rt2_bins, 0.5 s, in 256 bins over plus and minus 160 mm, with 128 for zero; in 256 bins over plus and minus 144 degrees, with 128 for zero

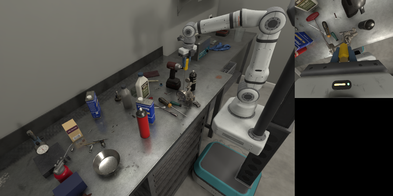R 438 101 315, 6 -1 -100, -25 -97 0, 25. Base. Camera -59 950 853, 56 -53 -64, -74 -67 -10

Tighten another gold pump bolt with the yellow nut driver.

0 127 127 125 128 127 128 220 128 128 128
